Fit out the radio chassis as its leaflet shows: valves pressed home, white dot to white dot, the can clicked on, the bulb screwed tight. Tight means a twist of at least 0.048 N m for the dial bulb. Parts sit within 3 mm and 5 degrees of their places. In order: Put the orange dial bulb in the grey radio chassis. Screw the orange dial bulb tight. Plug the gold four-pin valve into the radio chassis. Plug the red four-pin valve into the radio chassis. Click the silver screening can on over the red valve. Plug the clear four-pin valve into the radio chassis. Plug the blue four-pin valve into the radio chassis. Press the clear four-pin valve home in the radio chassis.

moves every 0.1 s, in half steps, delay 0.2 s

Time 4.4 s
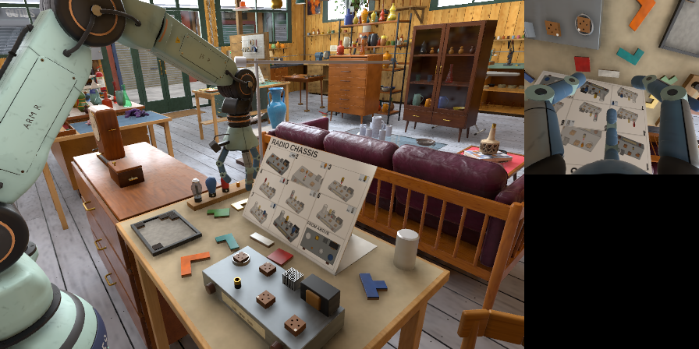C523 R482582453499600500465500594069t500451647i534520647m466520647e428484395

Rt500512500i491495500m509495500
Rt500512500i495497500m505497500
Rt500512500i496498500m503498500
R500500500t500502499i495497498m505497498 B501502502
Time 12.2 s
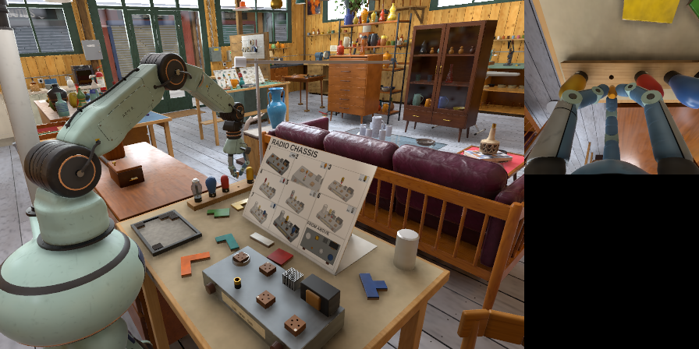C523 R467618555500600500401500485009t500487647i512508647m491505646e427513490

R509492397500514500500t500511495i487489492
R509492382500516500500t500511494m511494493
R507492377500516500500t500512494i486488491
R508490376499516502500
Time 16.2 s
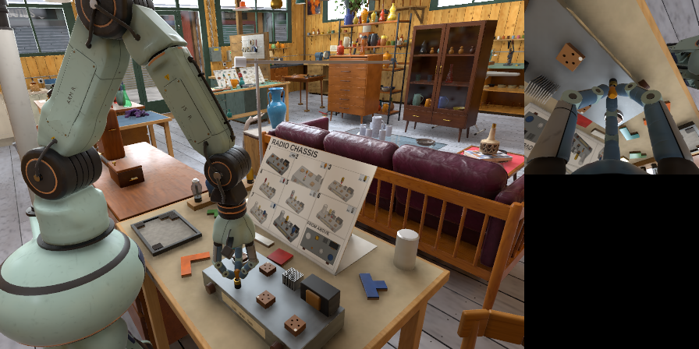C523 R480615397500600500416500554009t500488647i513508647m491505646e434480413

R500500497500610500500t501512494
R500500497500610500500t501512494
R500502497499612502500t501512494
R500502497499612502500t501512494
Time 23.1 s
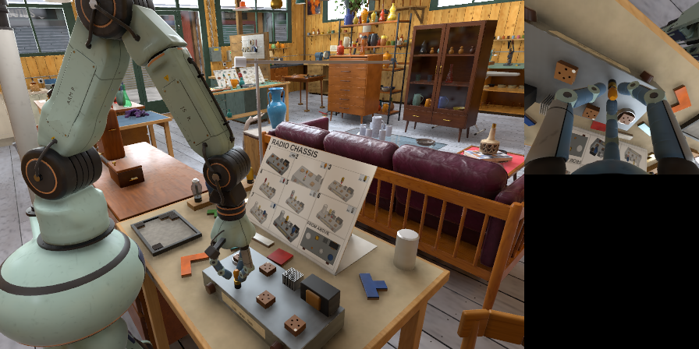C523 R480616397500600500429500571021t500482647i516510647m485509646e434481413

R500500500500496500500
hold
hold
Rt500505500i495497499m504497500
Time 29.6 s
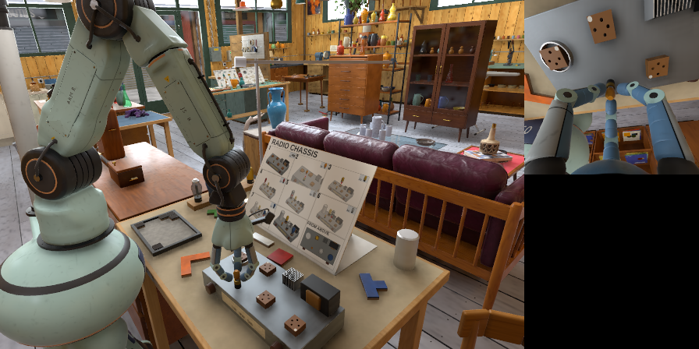C523 R480616397500600500509500400020t500482646i515509647m484508647e435481413

R500500500502390501500
R500500500501390498500
R500500500501390498500
R498500499500388500500
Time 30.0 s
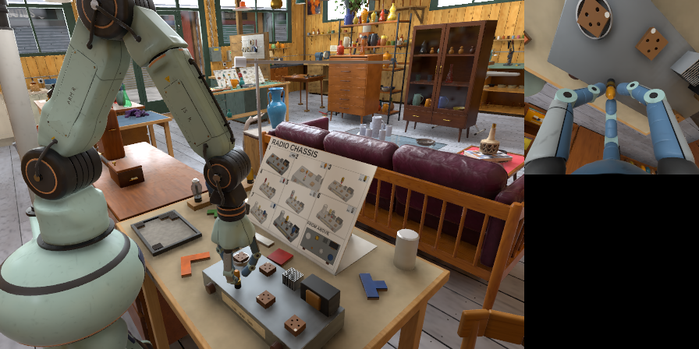C523 R480616397500600500580500439020t500482646i515509647m484508647e435481413

R500500500500388500500
R500500500502388501500
R500500500502388501500
R500500500500388500500
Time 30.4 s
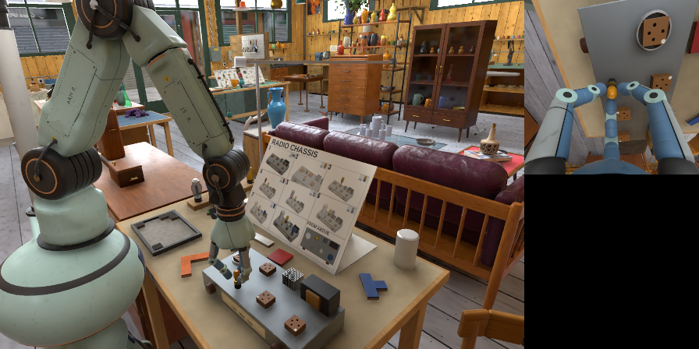C523 R480616397500600500598500518020t500482646i515509647m484508647e435481413

R500500500500390500500
R500500500500390500500
R500500500501388498500
R500500500503390500500
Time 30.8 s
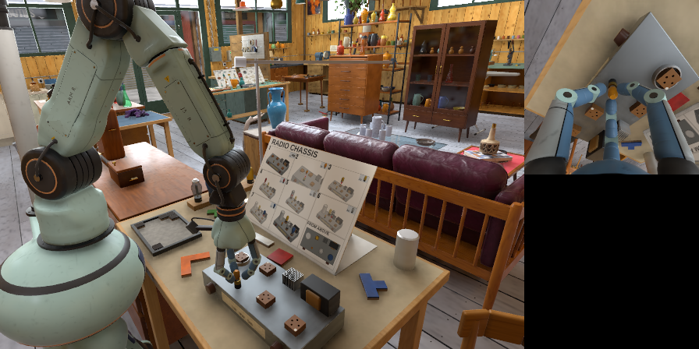C523 R480616397500600500553500585020t500482646i515509647m484508647e435481413

R500500500502390501500
R500500500500388500500
R500500500500390500500
R500500500500398500500
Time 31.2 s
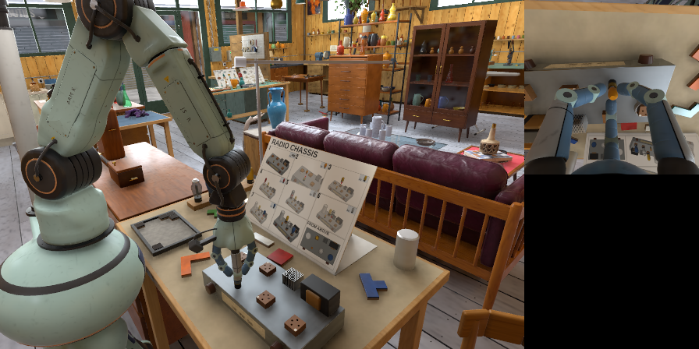C523 R480616397500600500473499596020t500482646i515509647m484508647e435481412

R500500500501434498500
hold
hold
R500500500500500500500
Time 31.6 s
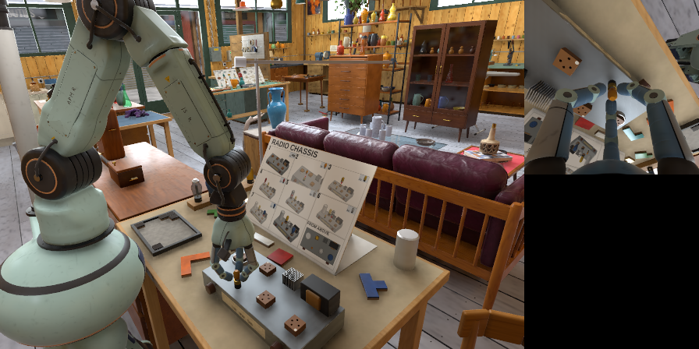C523 R480616397500600500418500557020t500482646i515509647m484508647e435481412

hold
Rt500505500i496497500m505498500
hold
Rt500505500i496497500m505498500
Rt500505500i495497500m501500499
Rt500503500i499500500
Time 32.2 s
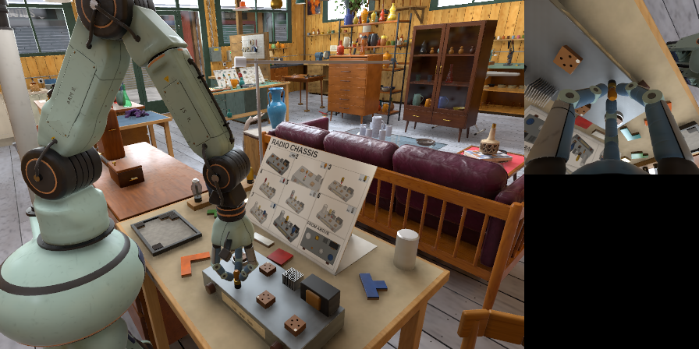C523 R480616397500600500417500556014t500486647i513507647m486508647e435481412

R500500500t500503498i494497496m508496496
Rt500506496i490494494m513493494
Rt500507496i489494494
R500500500500508500500
R500500500499546502500
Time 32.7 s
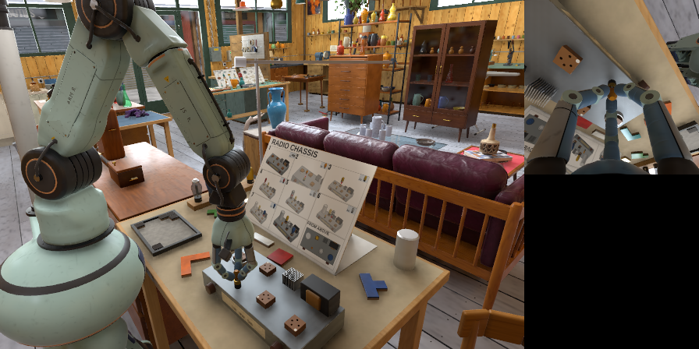C523 R480616397500600500417500556010t500488646i512506647m488507647e435481412

R500500500499588502500
R500500500498606499500i489495494
R500500500498610499500t500508496i487494493m512493493
R500500500500612500500t500509495i486493492m514492492
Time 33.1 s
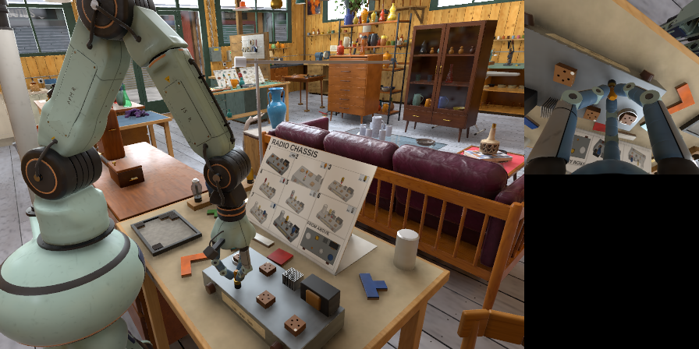C523 R480617397500600500448500586010t500488646i512506647m488507647e435481413

R501500498500610500500t500510495i485493492
R501500498499610502500
R503500500499612502500i485493491
R503500500500612500500
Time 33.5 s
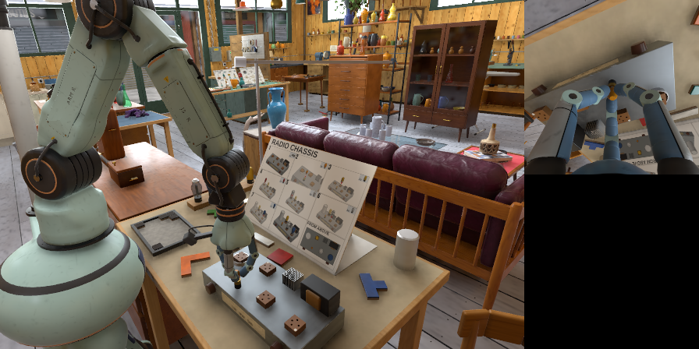C523 R480617397500600500528500596010t500489646i512506647m488507647e435481412

R501500498498612499500
R501500498498610499500
R503500500500610500500
R504500498500612500500
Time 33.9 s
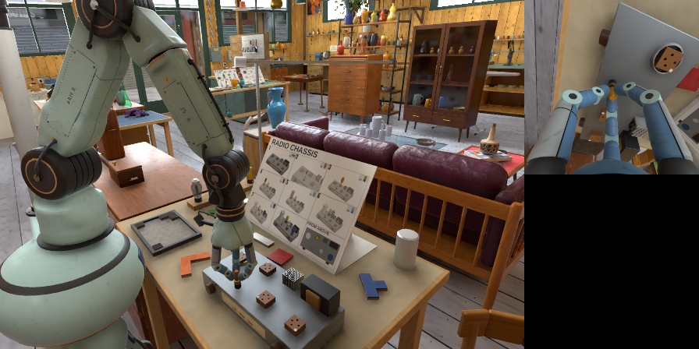C523 R479617397500600500590500543010t500488646i512505647m489507646e435481413

R503500497499612502500i484495492m513492493
R503500497499610502500
R503500497498612499500
R503500497498610499500
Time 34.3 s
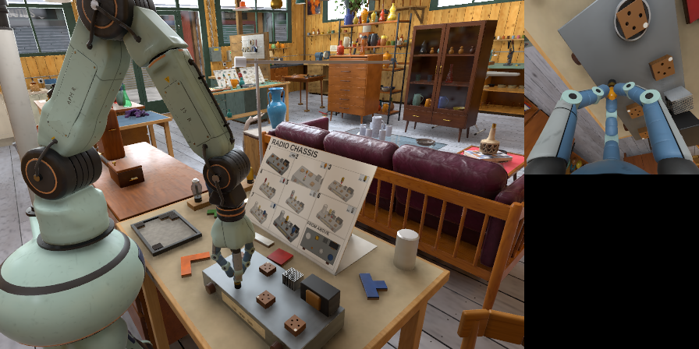C523 R480617397499600500593501462009t500488646i512505646m489506646e435481413

R501500498498610499500
R503500497500610500500
R503500497500610500500
R500500497497610500500
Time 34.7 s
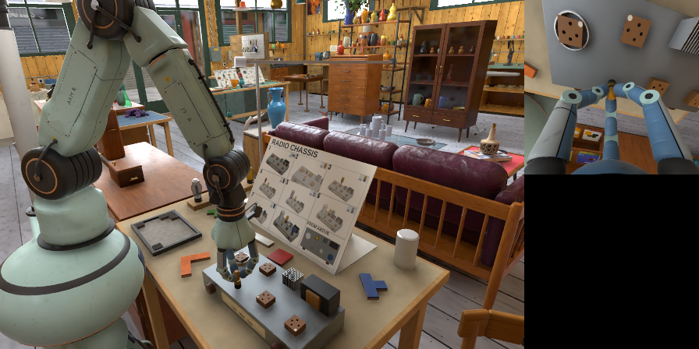C523 R480617397500600500534500406010t500488646i512505646m488506647e435481413

R500500497497612500500
R500500497500610500500
R500500497500610500500
R500500497497612500500
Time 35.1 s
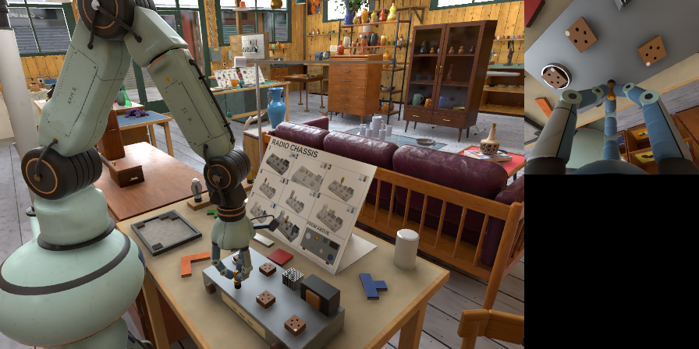C523 R480617397500600500454500411009t500488646i511506646m488505647e435481413

R500500497497610500500
R500500500498610499500t500511494i487494492m515494492
R500500500500604500500
R500500500500566500500
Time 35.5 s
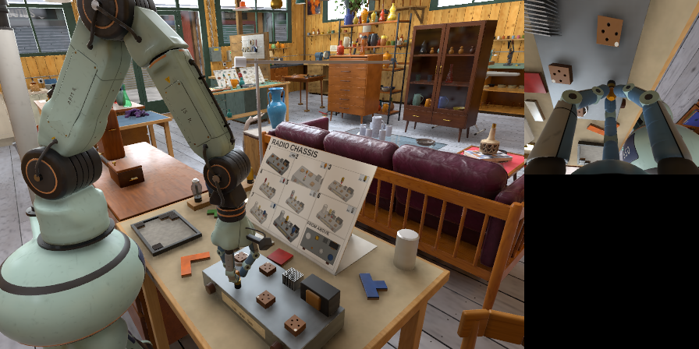C523 R480617397500600500403500474009t500488646i510506646m487505647e435481412

R500500500499524502500
Rt500509496i489494494m513495494
Rt500507497i491495495m511496495
Rt500505497i493496496m508497496
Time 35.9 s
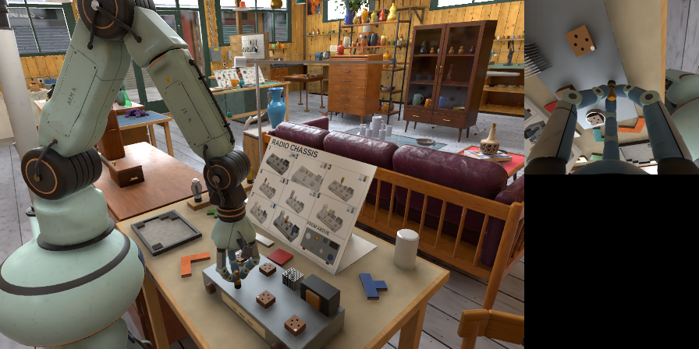C523 R480617397500600500401500514009t500488646i511506646m487506647e435481412

Rt500502499i497499499m503499499
Rt500499500i501500500m499500500
Rt500497500i502502500m498501500
Rt500496500i503502500m497502500
hold
Ri502501500
Rt500499500
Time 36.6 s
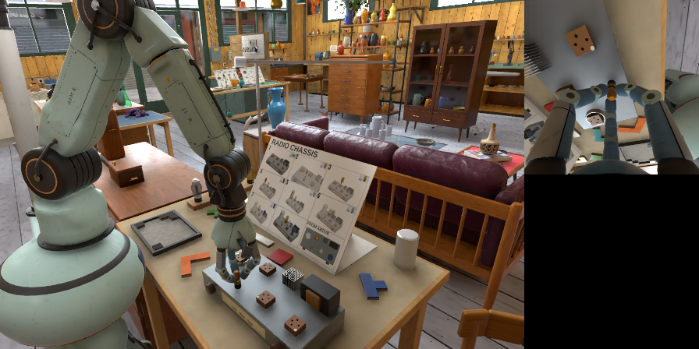C523 R480617397500600500401500514015t500485646i513508647m485507647e435481413

R500500500500494500500t500499500i501500500m500501499
R500500500501458498500
R500500500501418498500
R498500499500402500500
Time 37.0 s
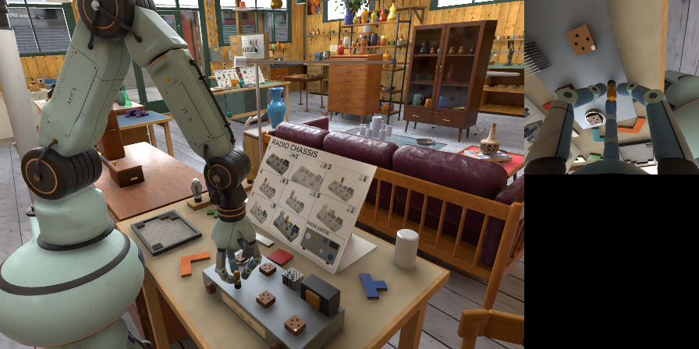C523 R480617397500600500400500508019t500483646i515509647m484508647e435481413

R501500498500398500500
R500500500502398501500
R500500500502398501500m501500500
R500500500501398498500
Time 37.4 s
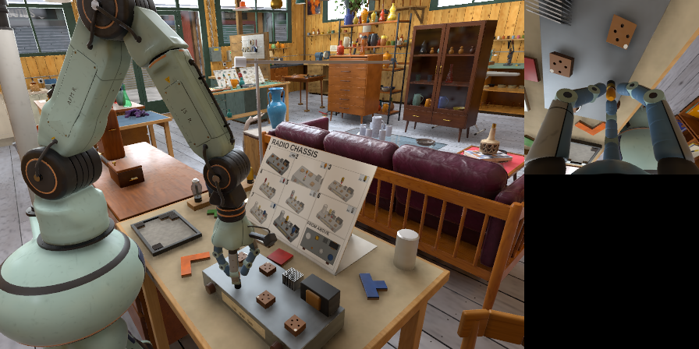C523 R480617397500600500421500439020t500482646i515509647m484509646e435481413

R500500500501398498500
R500498500500398500500
R500500500502398501500
R500500500502398501500
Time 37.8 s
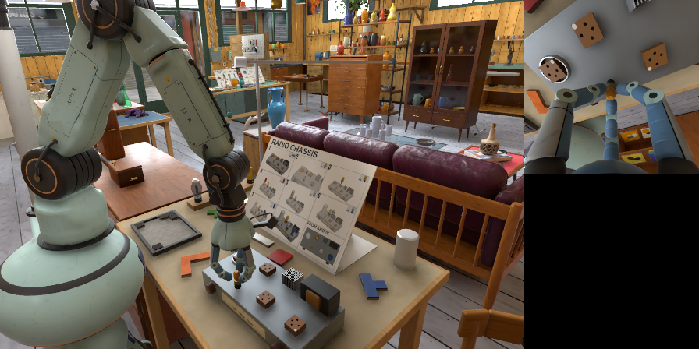C523 R480617397500600500485500401019t500482646i515509647m485509646e435481412

R500500500501404498500
R500500500501440498500
R500500500500478500500
hold
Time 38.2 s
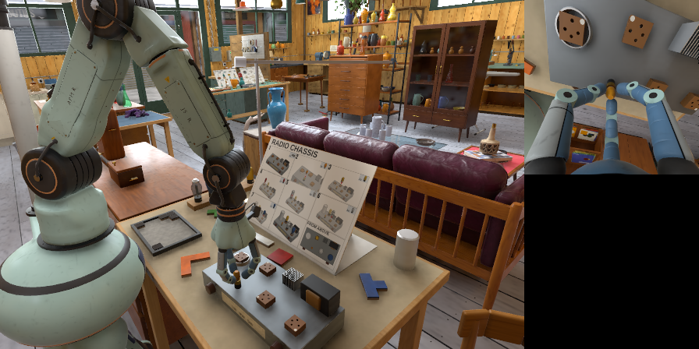C523 R480617397500600500553500415019t500482646i515509647m485509646e435481413

hold
Rt500505500i495497500m504498500
hold
Ri495497500m504498500
Rt500499500m504497500
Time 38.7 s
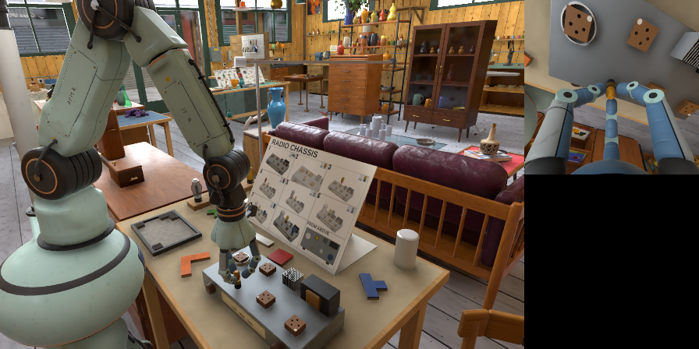C523 R480617397500600500556500417018t500483646i514508647m485509647e435481413

R501500498500508500500t500502499m501499499
R501500498500544500500t500506497i493496496m506497497
R500502500500580500500t500511495i488494493m510495494
R500500500500598500500m510494494
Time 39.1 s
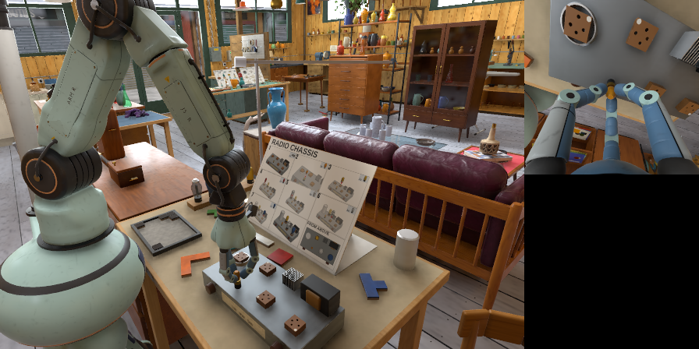C523 R480617397500600500554500416013t500484647i512506648m488507647e435481413

R500500500500600500500t500510495i488493493m510493493
R500500500499602502500t500511495i487492492m512492493
R500500500499604502500
R500500500498604499500
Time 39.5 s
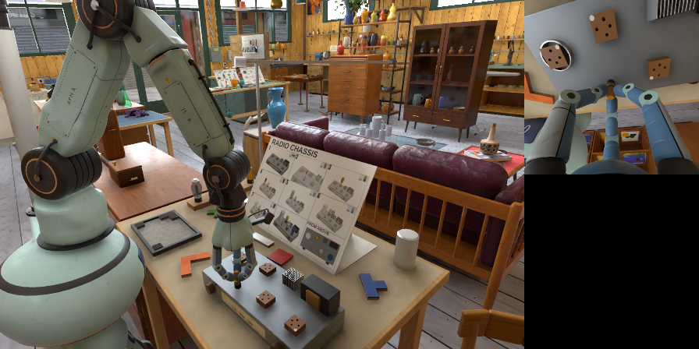C523 R480617397500600500491500400010t500486646i510506647m489507646e435481412

R501500498498600499500t500511495m512491493
R501500498499602502500m512491492
R501500498499602502500
R503500500498604499500
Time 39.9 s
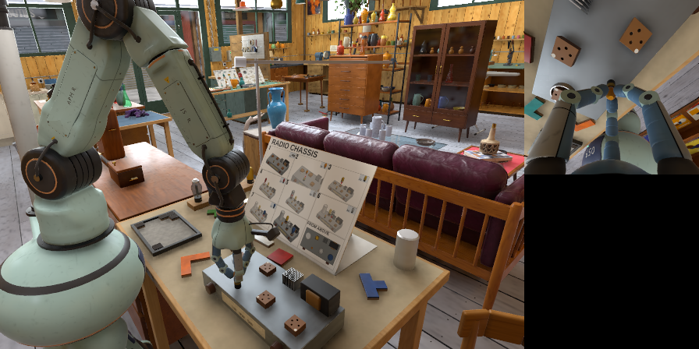C523 R480617397500600500424500435010t500487646i510506647m489507646e435481412

R503500500498594499500
R501500498500558500500
R501500498500522500500
hold
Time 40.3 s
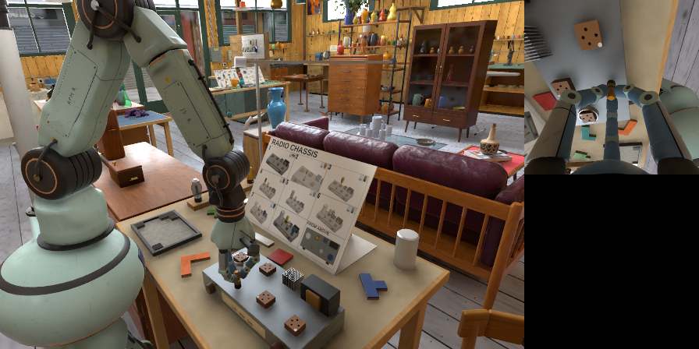C523 R480617397500600500400500504009t500487646i510506647m489507646e435481412

hold
Rt500508496i490493494m509492494
Rt500503499i497498498m503497498
Rt500499500i501501500m499501500
Rt500497500i503501500m498501500
Rt500496500i503501500m497501500
hold
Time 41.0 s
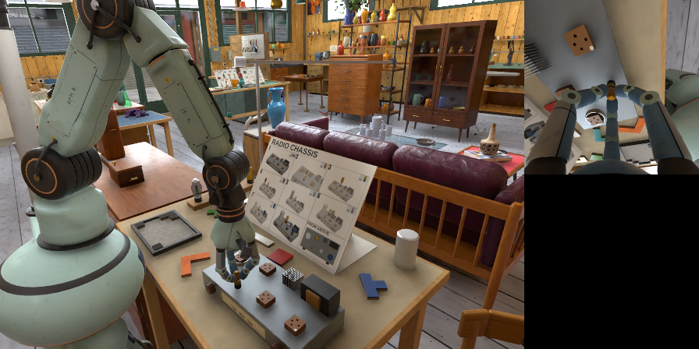C523 R480617397500600500401500514012t500486647i511507647m488508646e435481412

Rt500499500
Ri502501500
R500500500500492500500i502501500
R500500500500456500500t500499500
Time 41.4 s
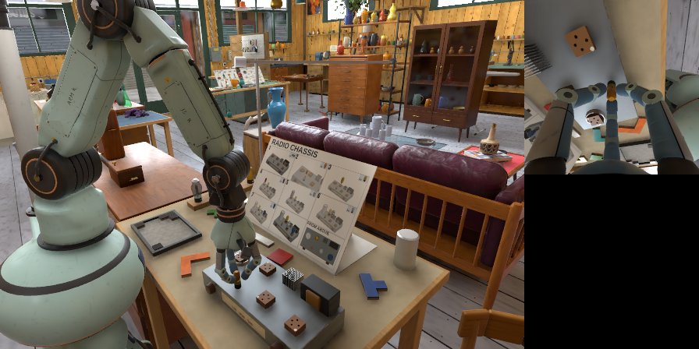C523 R480617397500600500401500514018t500483647i513508647m485509646e435481412

R500500500500418500500
R500500500500400500500
R500498500502396501500
R500498500502394501500
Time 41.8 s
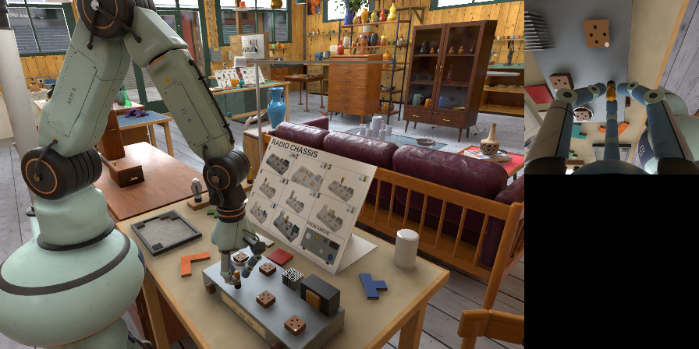C523 R480617397500600500404500473020t500482647i515509647m485509646e435481412

R500500500501394498500
R500500500501396498500
R500500500500402500500
R500500500500438500500
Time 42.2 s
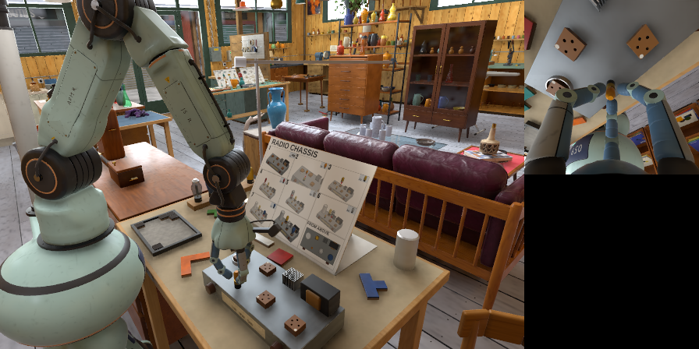C523 R480617397500600500451500413020t500482647i515509647m485509646e435481412

hold
hold
hold
Rt500505500i495497500m504497500
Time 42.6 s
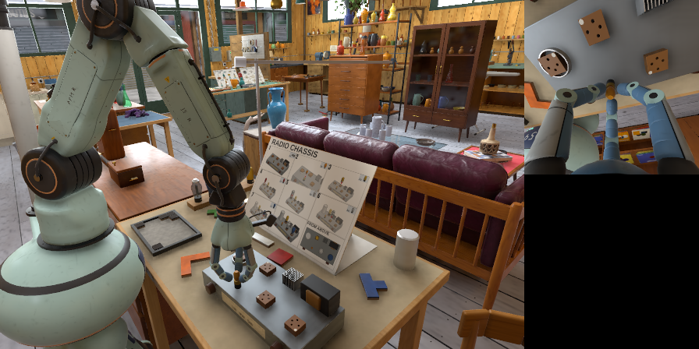C523 R480617397500600500486500401020t500482647i515509647m485509646e435481413

hold
Rt500505500i495497500m504497500
Rt500500499i495496500m504497500
Rt500502499i499499499m501499499
Rt500506497i494496496m506496496
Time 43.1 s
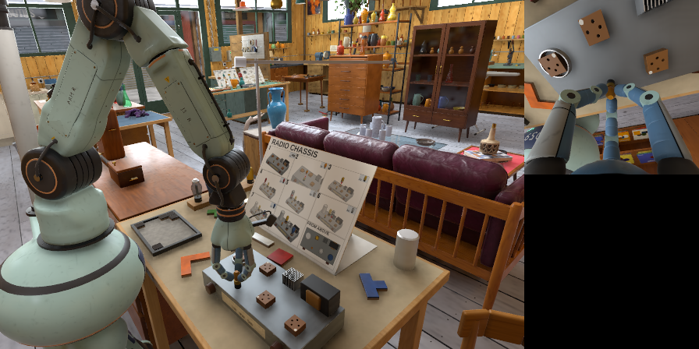C523 R480617397500600500486500401012t500485647i511507647m488507647e435481413

Rt500511496i489494493m511494494
Rt500513494i486492491m514492492
R500500500500520500500
R500500500500558500500
R500500500500584500500
R500500500500592500500m513491492
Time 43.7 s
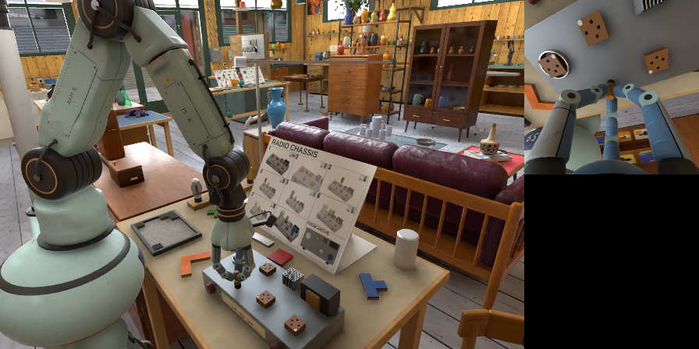C523 R480617397500600500480500402009t500486646i510506646m489507646e435481412

R500500500500592500500
R501500498499592502500
R503500500499572502500
R503500500498536499500
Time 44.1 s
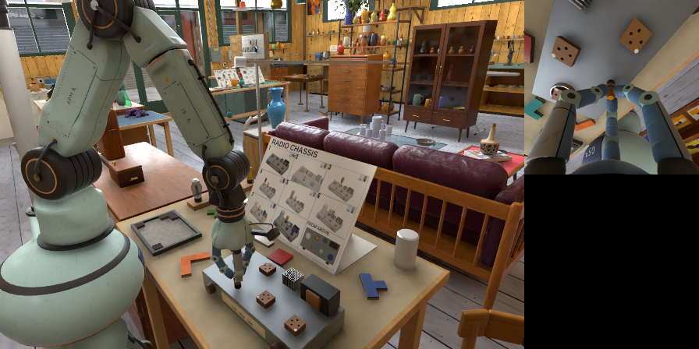C523 R480617397500600500425500434009t500486646i509506646m489507646e435481412

hold
R503500500500500500500
hold
hold
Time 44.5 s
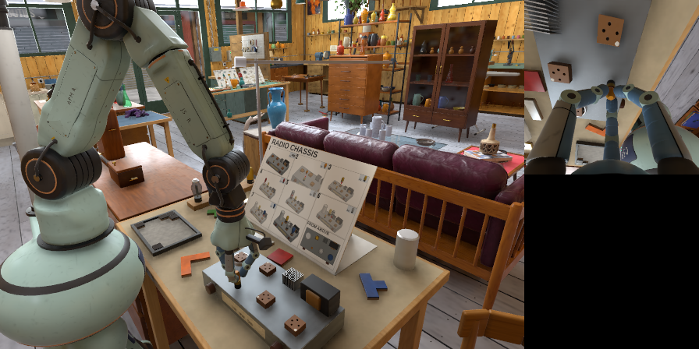C523 R480617397500600500407500463009t500487646i509507646m489507646e435481412

Rt500505497i494495496m507495496
Rt500499500i499500500m501500500
Rt500498500i502501500m498501500
Rt500496500i503502500m497502500
R500500500
Rt500498500i502501500
